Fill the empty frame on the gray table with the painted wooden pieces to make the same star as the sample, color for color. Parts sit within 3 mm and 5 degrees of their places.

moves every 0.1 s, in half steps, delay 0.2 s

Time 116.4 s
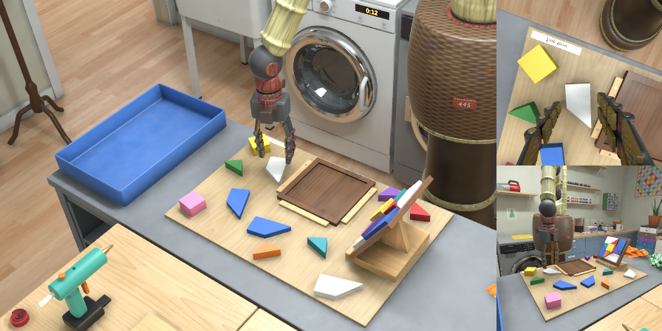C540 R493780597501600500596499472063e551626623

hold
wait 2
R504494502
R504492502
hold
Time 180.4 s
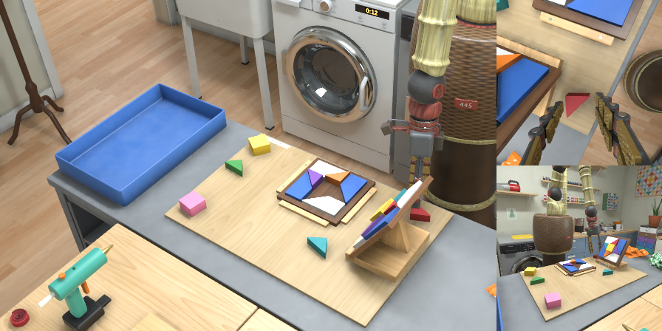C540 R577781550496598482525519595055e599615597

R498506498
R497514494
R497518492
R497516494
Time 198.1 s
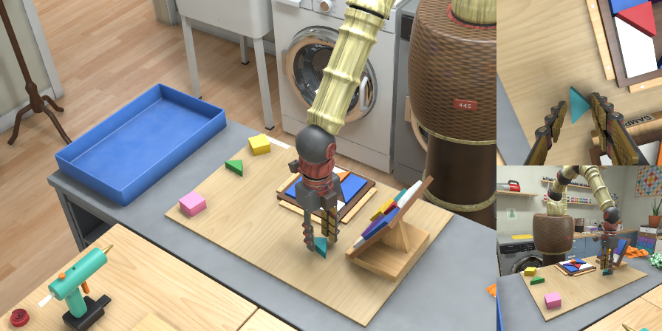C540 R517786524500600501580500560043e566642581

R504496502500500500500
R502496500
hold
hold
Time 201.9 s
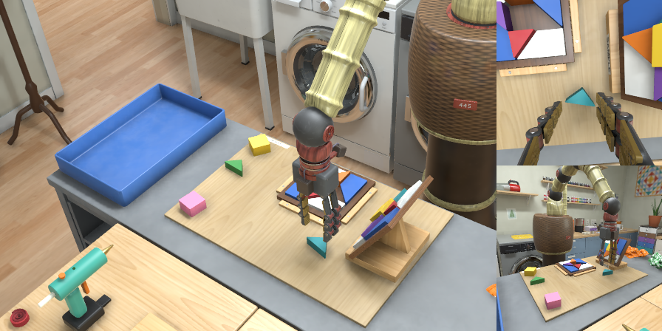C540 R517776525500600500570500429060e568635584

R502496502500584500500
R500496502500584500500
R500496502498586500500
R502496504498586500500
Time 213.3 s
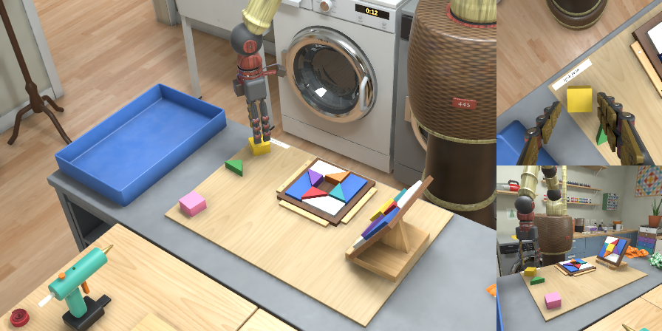C540 R481777620501600500531500405063e544625637

hold
R506498497
R509502495
R509508495
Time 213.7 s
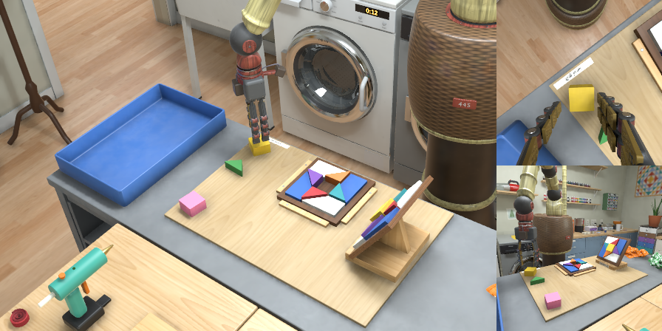C540 R481778621500600500530500405063e543625637

R506514499500502500500
R504518500
R502520500
R502518500
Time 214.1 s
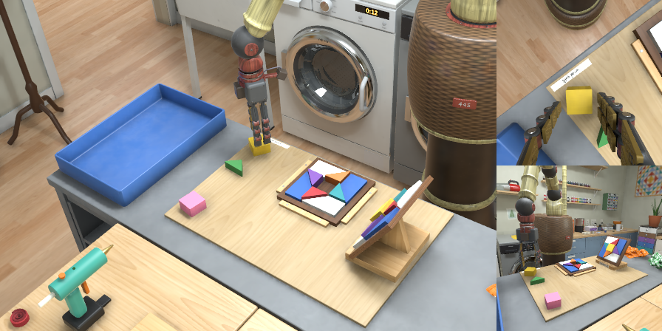C540 R482780619500600500530500405063e543626636

R504512500
hold
R504498502
R502496502500500500481
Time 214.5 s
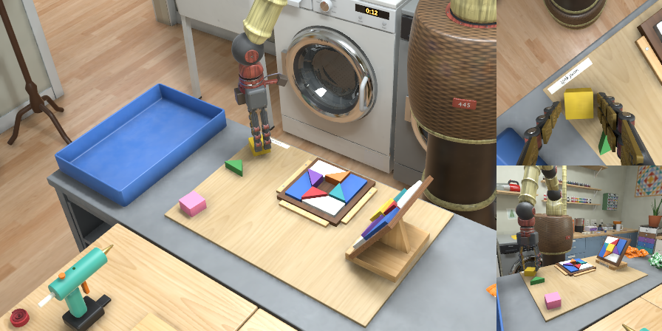C540 R482784619501600500529500404063e542629636

hold
hold
hold
hold
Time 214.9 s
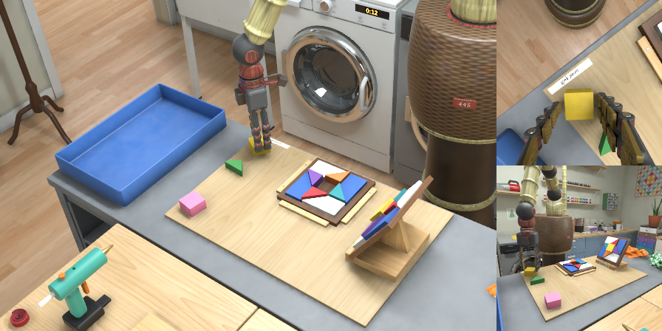C540 R482784619501600500529500404063e541630636

hold
hold
hold
R504496500500500502494
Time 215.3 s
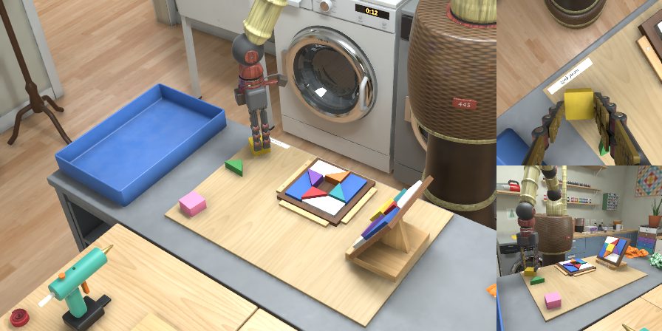C540 R482784619501600500529500404049e541630636

hold
hold
hold
hold
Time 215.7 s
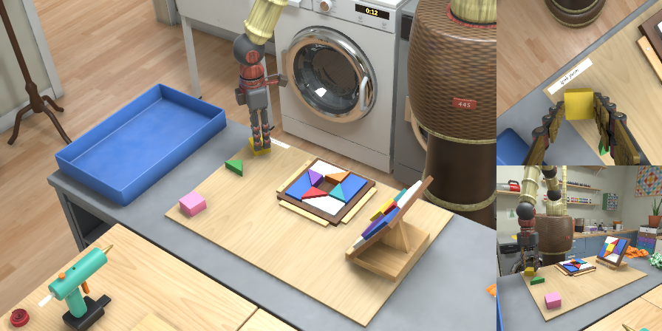C540 R482784619500600500529500404049e542629636

hold
R502486502500500500500
R502474500
R509458493500496500500
R520452482500492500500
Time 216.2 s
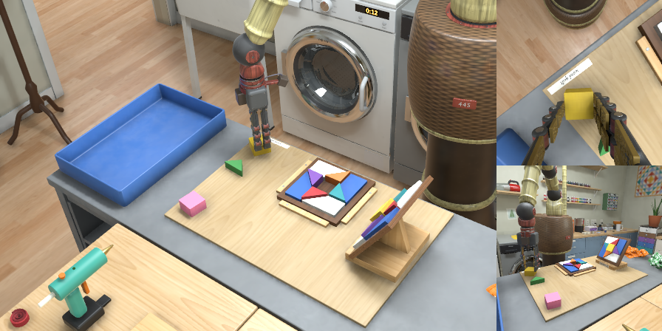C540 R482784619500600500529500404049e542629636

R536456465500488500500
R547466451500482500500
R561482436500476498500
R568490429500474498500
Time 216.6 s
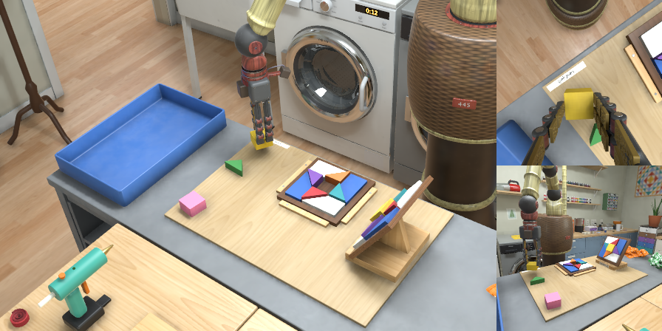C540 R485776616500600500534500406049e546622634

R570496425500472500500
R570496425500472500500
R572498425498472498500
R572496425498472498500
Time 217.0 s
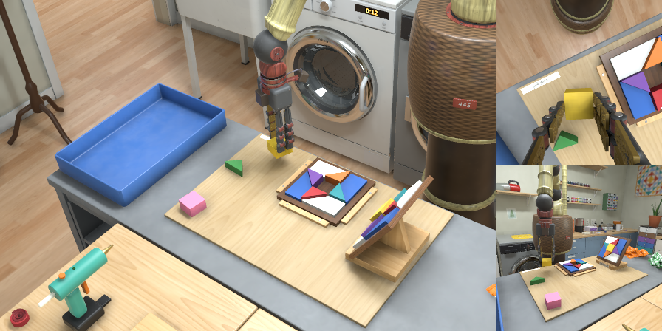C540 R498774601500600501551501414049e553618625

R570496425498472500500
R570496425498472500500
R565500434498474500500
R554502443500478500500
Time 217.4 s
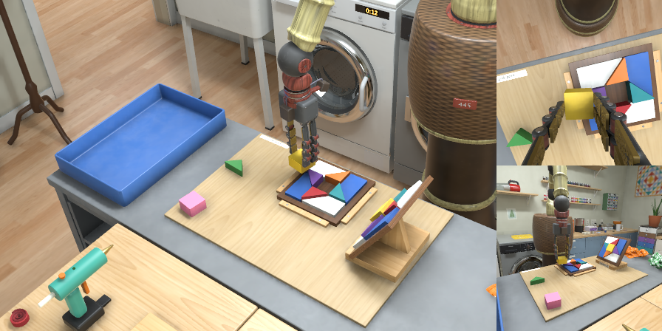C540 R512774585500600501567500426049e560616615

R538504462500486498500
R525504476498492498500
R511502489498496500500
hold
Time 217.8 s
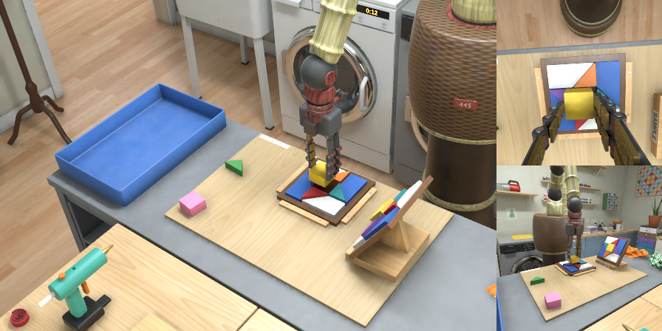C540 R523775573500600501578501437049e566616607

hold
hold
R504498502500502500500
R504502502
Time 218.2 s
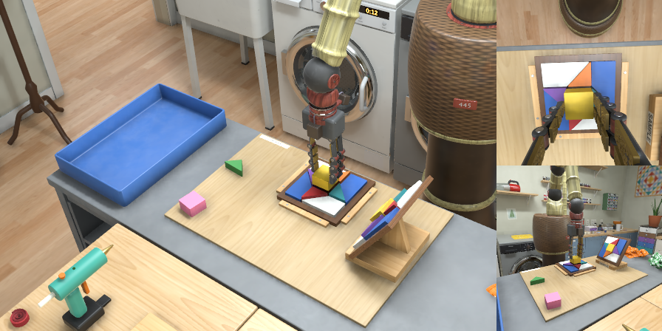C540 R524776572500600500579500438049e567616606

R504506500500502500500
R502508500
R502514500
R502518502
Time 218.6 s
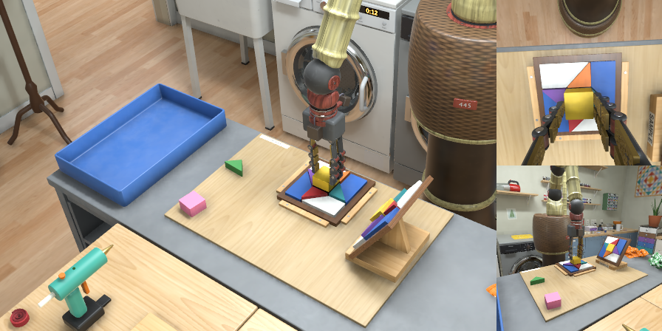C540 R525777572501600501578500437049e566617606

R504520502
R504516502
R504510502
R502506502
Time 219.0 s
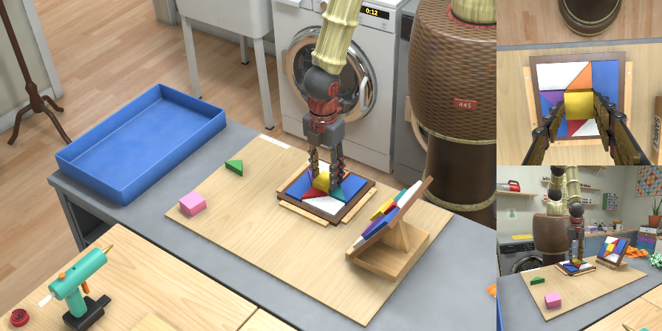C540 R525781572501600501578500437049e565620605

hold
hold
R504498500
hold
R504498500500500500510
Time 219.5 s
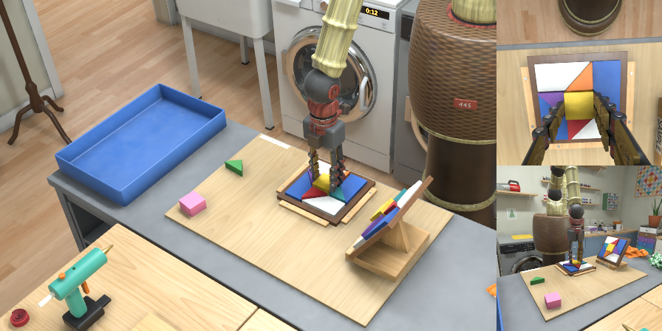C540 R525783572501600501578500437049e564622604

R504498500500500500507
hold
hold
hold
hold
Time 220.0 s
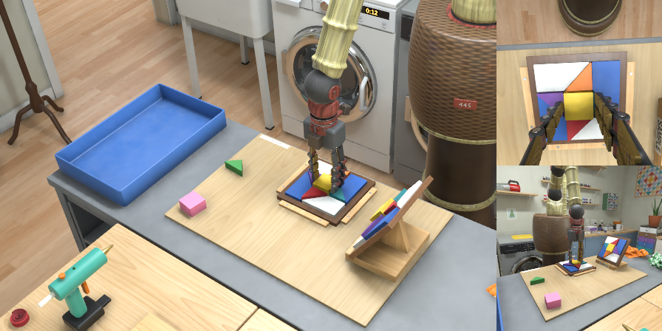C540 R525783572501600501578500437056e564622604

R502496502
R502496502
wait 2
R502486502
R502472502498500500529
R502454500
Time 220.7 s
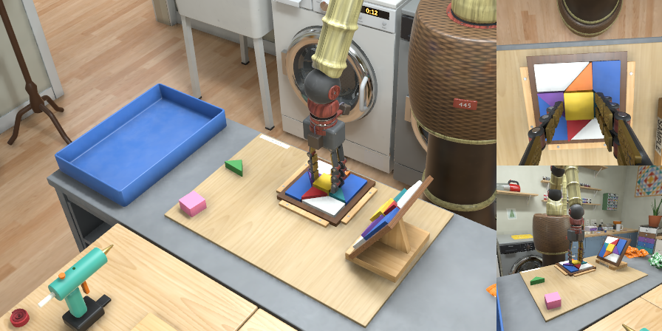C540 R525783572501600501578500437056e564622604

R504442502
R500422500
R500410500
R496404498
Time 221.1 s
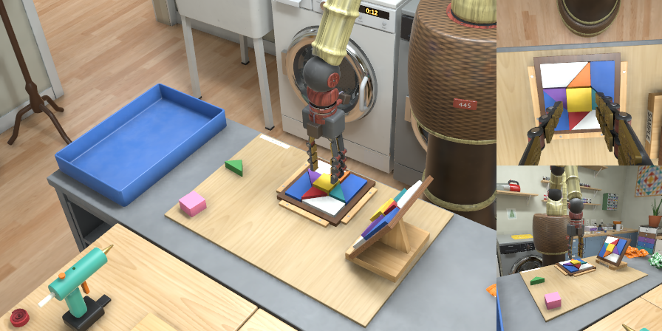C540 R525774572501600500578499437060e567616607

R496408500502500500500
R496422500
R498436498
R500458500
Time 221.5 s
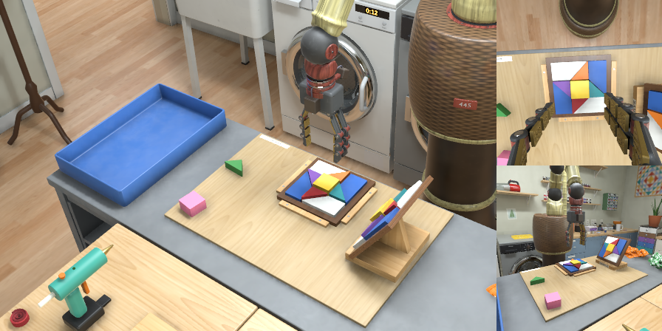C540 R524755572500600500578500437085e573604612

R500472500
hold
R502492500
hold
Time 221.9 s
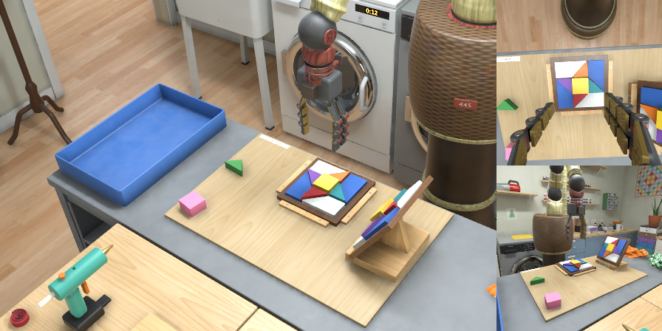C540 R523747571500600500578500437085e577599614

hold
hold
hold
hold
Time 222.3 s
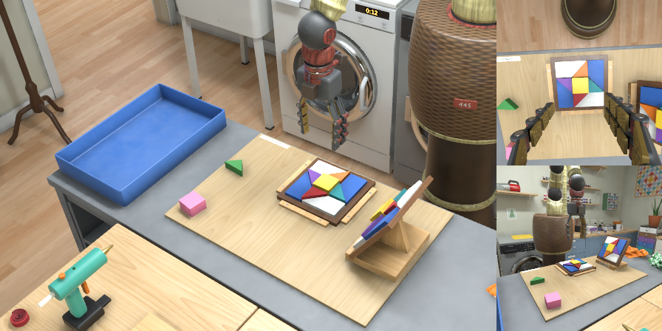C540 R523747571501600500578500437085e577599615

hold
hold
hold
hold
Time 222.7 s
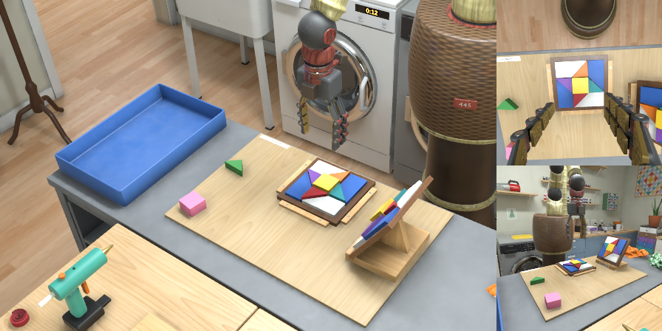C540 R523747571501600500578500437085e577599615

done
